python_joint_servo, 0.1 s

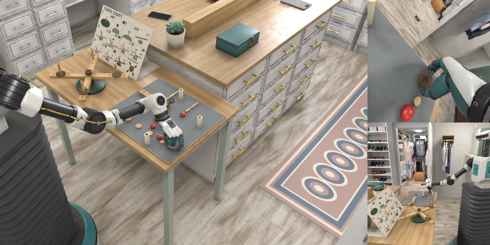R joints 35 23 42 -20 -85 81, 441 -561 826, -21 2 -98, -12 -99 1, 44, tips 15 15 124, 24 76 126, 6 74 126, -10 41 61, -21 39 55. Torso joints 407. Base. Camera -602 -1121 2088, 66 32 -69, 45 -89 2
arm.servo_j([0.612, 0.405, 0.736, -0.348, -1.485, 1.408])
arm.gripper.move(0.044)
arm.move_thumb(0.015, 0.015, 0.124)
arm.move_index(0.024, 0.076, 0.126)
arm.move_middle(0.006, 0.074, 0.126)
arm.move_ring(-0.010, 0.041, 0.061)
arm.move_little(-0.021, 0.039, 0.055)
torso.move(0.407)
base.move(0.000, 0.000, 0.000)

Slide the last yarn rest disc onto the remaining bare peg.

arm.servo_j([0.613, 0.405, 0.735, -0.348, -1.485, 1.408])
arm.gripper.move(0.030)
arm.move_thumb(0.016, 0.034, 0.121)
arm.move_index(0.023, 0.066, 0.124)
arm.move_middle(0.006, 0.064, 0.123)
arm.move_ring(-0.010, 0.041, 0.059)
arm.move_little(-0.021, 0.040, 0.054)
base.move(0.000, 0.000, -0.001)
